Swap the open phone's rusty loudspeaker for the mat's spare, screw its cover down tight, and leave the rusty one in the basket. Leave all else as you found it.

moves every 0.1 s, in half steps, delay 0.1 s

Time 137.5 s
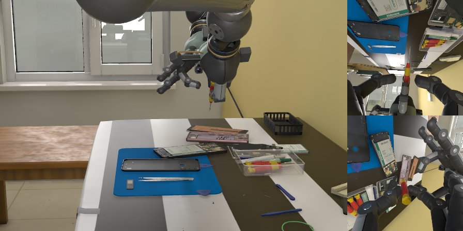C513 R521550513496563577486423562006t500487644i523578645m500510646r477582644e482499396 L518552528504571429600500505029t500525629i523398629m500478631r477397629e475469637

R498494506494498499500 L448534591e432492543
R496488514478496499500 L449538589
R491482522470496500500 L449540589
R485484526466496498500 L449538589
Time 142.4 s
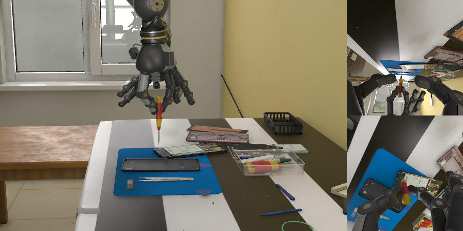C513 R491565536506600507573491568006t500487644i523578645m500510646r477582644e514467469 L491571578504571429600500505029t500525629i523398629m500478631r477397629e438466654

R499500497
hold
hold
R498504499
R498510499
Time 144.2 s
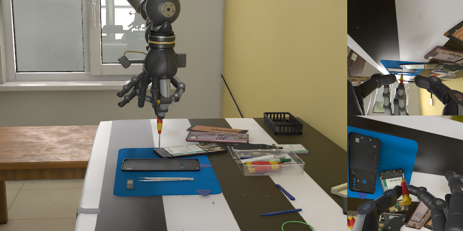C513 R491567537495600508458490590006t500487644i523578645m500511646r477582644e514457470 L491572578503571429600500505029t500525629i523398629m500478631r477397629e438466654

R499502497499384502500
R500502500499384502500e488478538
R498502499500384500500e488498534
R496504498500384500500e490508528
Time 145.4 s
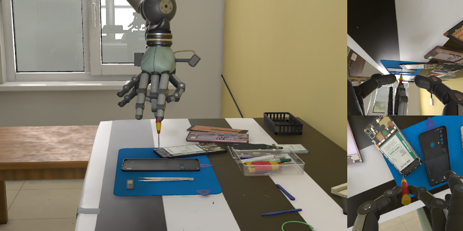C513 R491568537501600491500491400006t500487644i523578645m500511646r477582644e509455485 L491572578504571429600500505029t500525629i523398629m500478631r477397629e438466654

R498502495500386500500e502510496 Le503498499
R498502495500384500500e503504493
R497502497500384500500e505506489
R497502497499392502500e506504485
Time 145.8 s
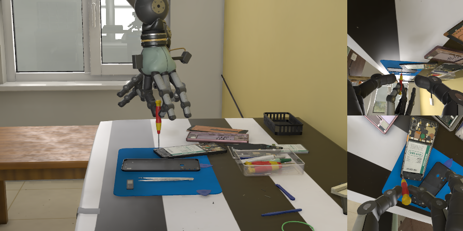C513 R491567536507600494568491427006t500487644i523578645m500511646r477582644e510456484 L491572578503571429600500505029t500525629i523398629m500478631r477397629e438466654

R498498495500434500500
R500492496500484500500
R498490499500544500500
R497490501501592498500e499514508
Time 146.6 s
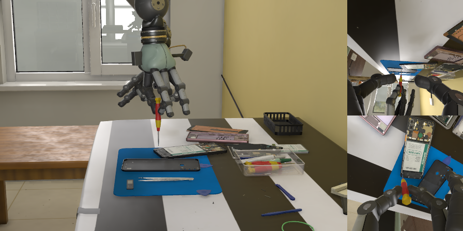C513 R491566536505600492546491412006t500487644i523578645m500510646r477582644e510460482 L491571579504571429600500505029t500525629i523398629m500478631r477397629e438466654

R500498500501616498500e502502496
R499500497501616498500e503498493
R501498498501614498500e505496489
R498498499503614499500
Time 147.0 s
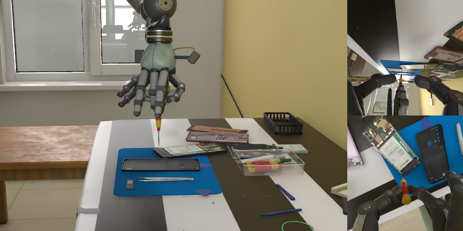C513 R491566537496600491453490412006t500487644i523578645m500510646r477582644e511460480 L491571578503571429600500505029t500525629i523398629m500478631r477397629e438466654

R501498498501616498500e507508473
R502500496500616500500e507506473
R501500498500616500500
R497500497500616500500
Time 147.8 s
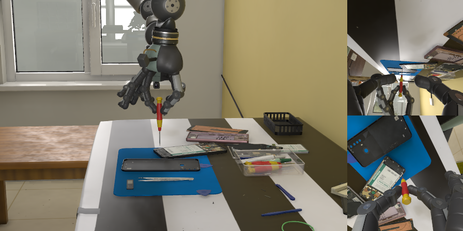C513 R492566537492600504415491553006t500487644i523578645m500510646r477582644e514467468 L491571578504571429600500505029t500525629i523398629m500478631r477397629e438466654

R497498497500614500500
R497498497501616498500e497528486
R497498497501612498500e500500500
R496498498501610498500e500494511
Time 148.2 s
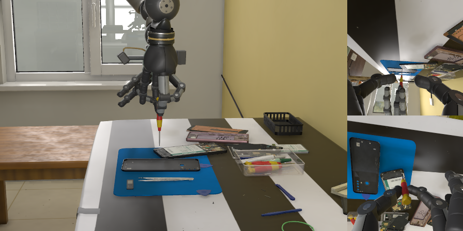C513 R491565536498600509496491599006t500487644i523578645m500510646r477582644e514473463 L491571578504571429600500505029t500525629i523398629m500478631r477397629e438466654

R496498498501610498500e497500516
R496500498501608498500e498494521
R497498497500572500500
R498498499500528500500
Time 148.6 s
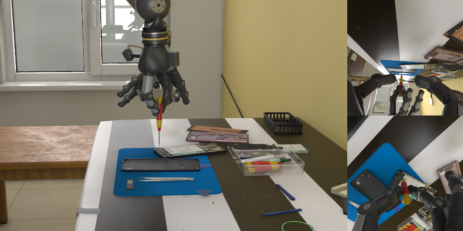C513 R491565536505600508562491578006t500487644i523578645m500510646r477582644e513472466 L491571579504571429600500505029t500525629i523398629m500478631r477397629e438466654

hold
hold
R496504498e501492503
R498510499e501486507
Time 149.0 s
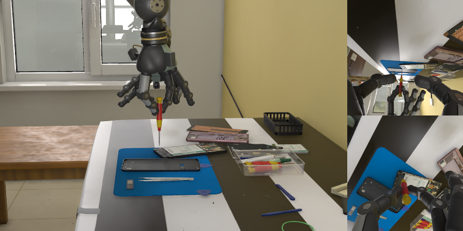C513 R491566536506600507572491569006t500487644i523578645m500510646r477582644e513472468 L491571578503571429600500505029t500525629i523398629m500478631r477397629e438466654

R498510499e501488509
R498508499500502500500e501488507
Re500494504
hold
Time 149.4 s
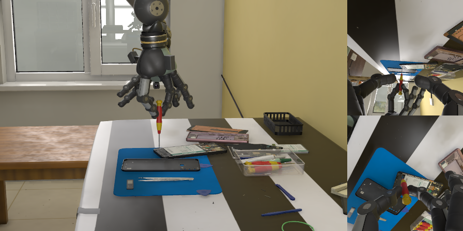C513 R491567537506600507572491569006t500487644i523578645m500511646r477582644e513469469 L491571578504571429600500505029t500525629i523398629m500478631r477397629e438466654

hold
hold
R499504497500452500500
R499504497500404500500e506474492
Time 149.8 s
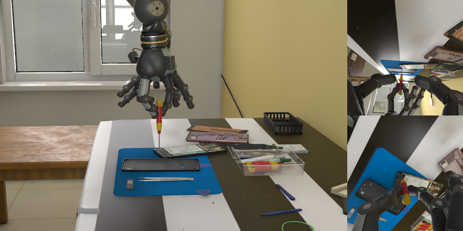C513 R491567537506600507569491572006t500487644i523578645m500511646r477582644e513469469 L491571578504571429600500505029t500525629i523398629m500478631r477397629e438466654

R502502496500386500500
R501502498499384502500
R501504498499382502500e500468511
R498502499499382502500 Le507496499
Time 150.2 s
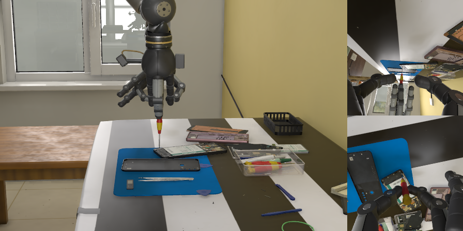C513 R491567537498600509492491599006t500487644i523578645m500511646r477582644e514463468 L491571578503571429600500505029t500525629i523398629m500478631r477397629e437467654

R498502499499384502500
R500504500499384502500
R499502497500386500500
R499502497500386500500
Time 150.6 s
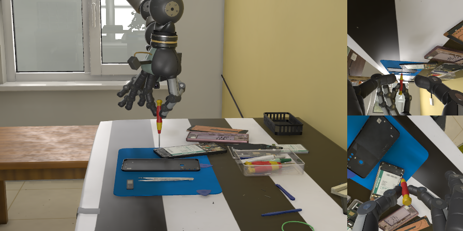C513 R491567537492600504419491558006t500487644i523578645m500511646r477582644e513455473 L491571578504571429600500505029t500525629i523398629m500478631r477397629e438466654

R498502499499386502500e485484539
R496502498499384502500e489504530
R496502498499382502500e492518525
R496504498500386500500e492518523
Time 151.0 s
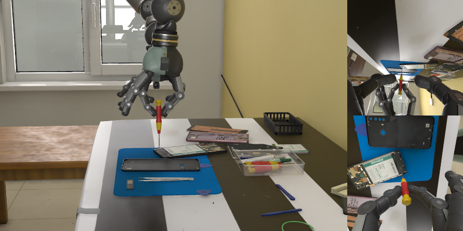C513 R491567537491600497403490477006t500487644i523578645m500511646r477582644e511451480 L491571579504571429600500505029t500525629i523398629m500478631r477397629e438466654

R494502498500384500500e493514521
R494502498500384500500e495514517
R496502498500384500500e493514517
R497502497500382500500e495512511
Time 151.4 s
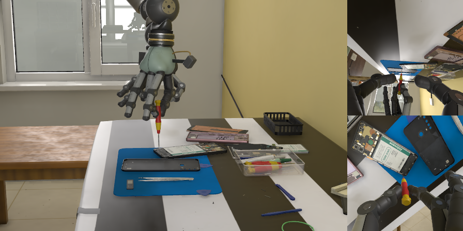C513 R491567537496600491454491412006t500487644i523578645m500511646r477582644e510454484 L491571578503571429600500505029t500525629i523398629m500478631r477397629e438466654

R497502497499384502500e495504511
R497502497500386500500e498504506
R498502495500384500500e502516496 Le503498499
R498502495500384500500e504512491
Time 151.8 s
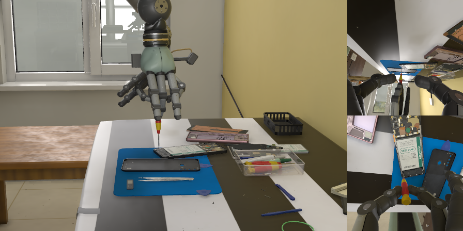C513 R491567537504600492538491408006t500487644i523578645m500511646r477582644e509454485 L491571579504571429600500505029t500525629i523398629m500478631r477397629e438466654

R497504497500386500500e504508491
R497502497500392500500e505504487
R497498497500432500500
R499492497500482500500
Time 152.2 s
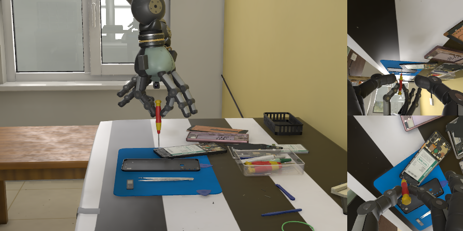C513 R491567537509600497592491462006t500487644i523578645m500511646r477582644e510456483 L491571578504571429600500505029t500525629i523398629m500478631r477397629e438466654

R498490499500544500500
R498490499500590500500
R498494499500612500500
R498498499501614498500e498520504
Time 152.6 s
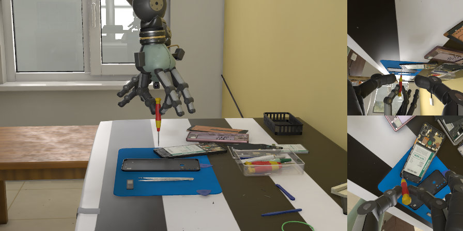C513 R491566537507600494570491429006t500487644i523578645m500510646r477582644e510457482 L491571579503571429600500505029t500525629i523398629m500478631r477397629e438466654

R498498499501616498500e499516502
R500498500501614498500e500504500
R498498499501614498500e502502496
R500498500501616498500e503498493
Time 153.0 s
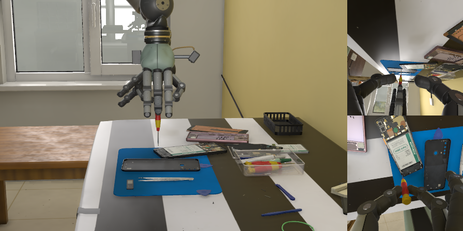C513 R491566537500600490491490401006t500487644i523578645m500510646r477582644e510461482 L491571578504571429600500505029t500525629i523398629m500478631r477397629e438466654

R499500497501612498500e505506483
R501498498501614498500e506500481
R501498498502614501500
R499498497502616501500e510526467
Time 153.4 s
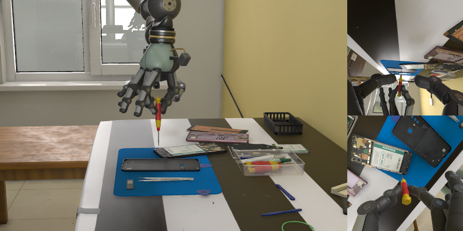C513 R491566537493600494419491442006t500487644i523578645m500510646r477582644e511461479 L491571578504571429600500505029t500525629i523398629m500478631r477397629e438466654

R499500497500614500500e507522468
R499498497501614498500e506512470
R499498497501616498500
R499500497500616500500e504528471
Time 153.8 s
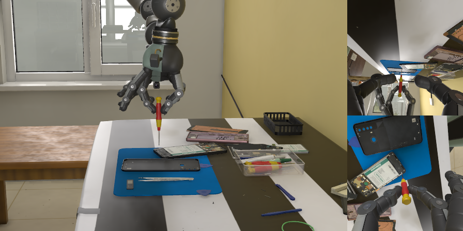C513 R491565537491600503406490534006t500487644i523578645m500510646r477582644e514467469 L491571578504571429600500505029t500525629i523398629m500478631r477397629e438466654

R500500496500616500500
R497498497501612498500
R497498497501610498500e500508489
R497498497500610500500e501496498
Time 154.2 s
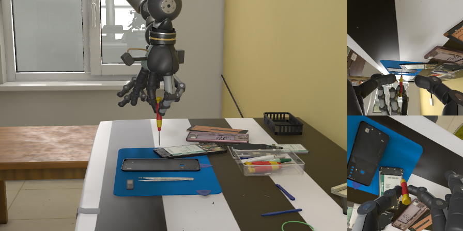C513 R491566537495600508454490588006t500487644i523578645m500510646r477582644e514472464 L491571578503571429600500505029t500525629i523398629m500478631r477397629e438466654

R497498497500610500500
R496498498501608498500e498508506
R497498497501610498500e498498514
R499498497501610498500e497496523
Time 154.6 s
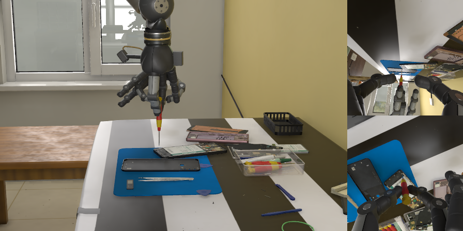C513 R491565536503600509544491589006t500487644i523578645m500510646r477582644e513472465 L491571578504571429600500505029t500525629i523398629m500478631r477397629e438466654

R496500498500576500500m500470482r500499500
R498498499500534500500e499498508
hold
R499498497r500497501
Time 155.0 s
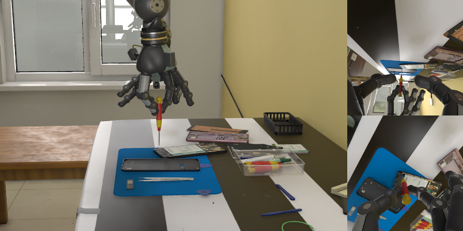C513 R491565536506600507572491569006t500487644i523578645m500510646r477581644e513472467 L491571579504571429600500505029t500525629i523398629m500478631r477397629e438466654

hold
R496502498e500494504
R499508497e501492503
R499510497e501492503
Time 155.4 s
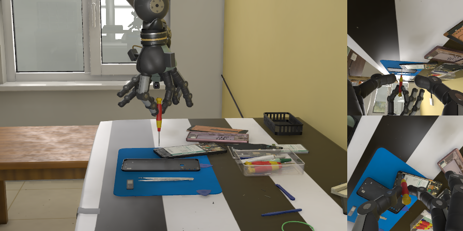C513 R491566536506600507572491569006t500487644i523578645m500510646r477579645e513471468 L491572578503571429600500505029t500525629i523398629m500478631r477397629e438466654

R499510497e501486507
hold
hold
R499504497
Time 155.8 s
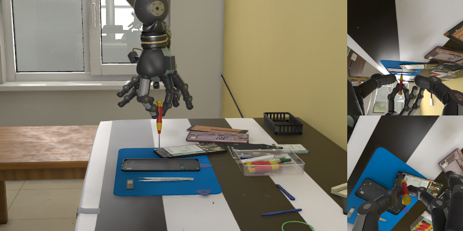C513 R491567536506600507571491569005t500487644i523578645m500510646r477578645e513469469 L491571578504571429600500505029t500525629i523398629m500478631r477397629e438467654

hold
hold
R499504497500466500500
R499504497500420500500
R502504496500394500500e504470495
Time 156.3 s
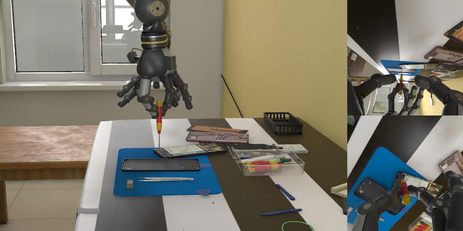C513 R491567536505600508564491576005t500487644i523578645m500510646r477578645e514468468 L491571578504571429600500505029t500525629i523398629m500478631r477397629e438467654

R502504496499384502500
R501504498499382502500
R498504499499384502500e497470516
R498504499500384500500
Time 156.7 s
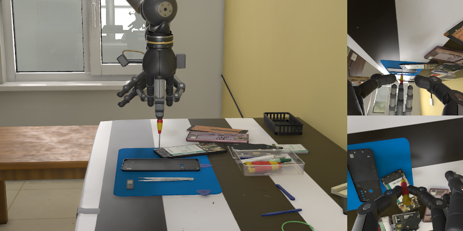C513 R492567537497600509477491597005t500487644i523578645m500510646r477578645e514460469 L491571578504571429600500505029t500525629i523398629m500478631r477397629e438467654

R500504500500384500500
R498504499499384502500e491464537
R498504499499384502500
R498504499499382502500e488478538
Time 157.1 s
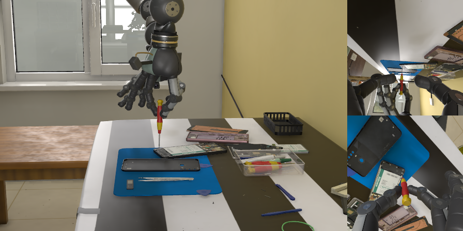C513 R491567537492600504418491556005t500487644i523578645m500510646r477578645e513454474 L491571578504571429600500505029t500525629i523398629m500478631r477397629e438466654

R496504498500384500500e489504530
R496504498500384500500e491514527
R497504497500384500500e492514523
R497504497499384502500e493516521
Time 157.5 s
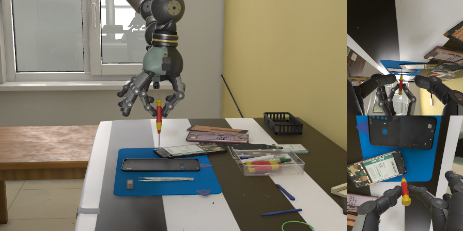C513 R491567537491600497404491473005t500487644i523578645m500510646r477578645e511451481 L491571578504571429600500505029t500525629i523398629m500478631r477397629e438466654

R496504498498384499500e493518521
R494504498500384500500e493520517
R494504498499384502500e497516512
R495504496500384500500e495504513
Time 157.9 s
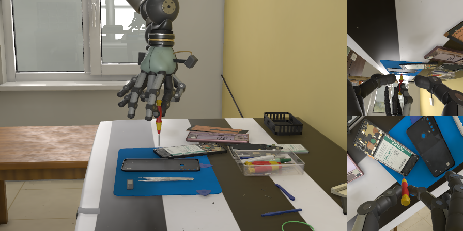C513 R491567537497600491458491410005t500487644i523578645m500510646r477578645e509454484 L491572579503571429600500505029t500525629i523398629m500478631r477397629e438466654

R496504494500382500500e497504507
R498504495500382500500e502520494
R498504495500384500500e504516491
R498504495500384500500e505510489
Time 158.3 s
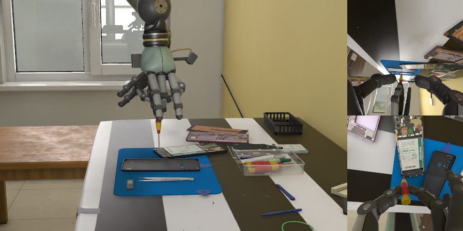C513 R491567537504600492542491410005t500487644i523578645m500510646r477578645e509455485 L491571579504571429600500505029t500525629i523398629m500478631r477397629e438466654

R498504495498384499500e506510485 Le503500499
R497500497500418500500e506514485
R497494497500466500500
R499492497500526500500
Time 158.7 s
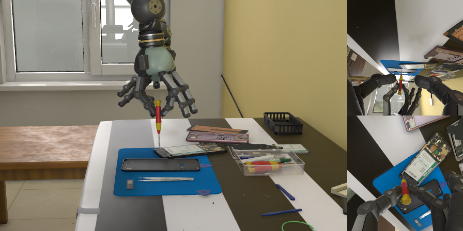C513 R491567536509600498593491463005t500487644i523578645m500510646r477578645e510457482 L491571578504571429600500505029t500525629i523398629m500478631r477397629e438466654

R498490499500578500500e499512508
R497494501500608500500e497520507 Le504496500
R497496501501616498500
R500498500501616498500e498508506
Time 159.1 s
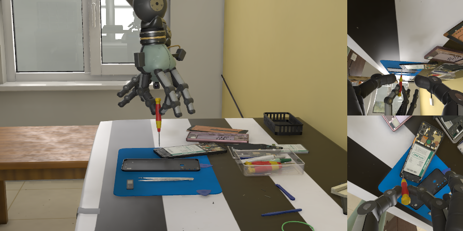C513 R491566537507600494567491426006t500487644i523578645m500510646r477578645e510459482 L491572579503571429600500505029t500525629i523398629m500478631r477397629e438466654

R499500497500614500500e499502502
R500498500501612498500e501502498
R500498500501614498500e502496494
R500498500501616498500e504498486
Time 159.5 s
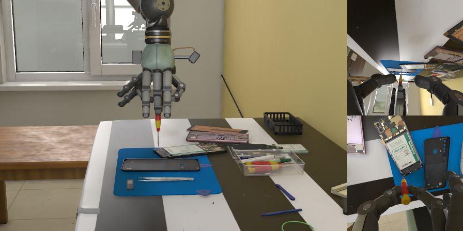C513 R491566537499600491477491403006t500487644i523578645m500510646r477578645e510460481 L491571578503571429600500505029t500525629i523398629m500478631r477397629e438466654

R501498498501614498500e506502481
R501500498500616500500e508510477
R502498496500616500500
R499498497501616498500
